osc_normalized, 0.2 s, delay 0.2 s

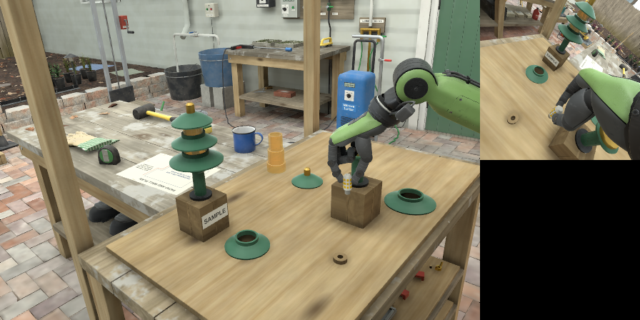R 460 -193 170, 0 3 -100, 98 -19 -1, 3, tips 15 34 123, 16 60 124, 7 44 63, -10 43 56. Base. Camera 447 569 546, 27 -87 -40, -96 -27 -7

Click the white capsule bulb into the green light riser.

[-0.032, -0.183, 0.176, -0.013, -0.017, -0.213, 1.00, 0.000, 0.000, 0.000, 0.000, 0.000, 0.000, 0.000, 0.000, 0.000, 0.000, 0.000, 0.000, 0.000, 0.000, 0.000]
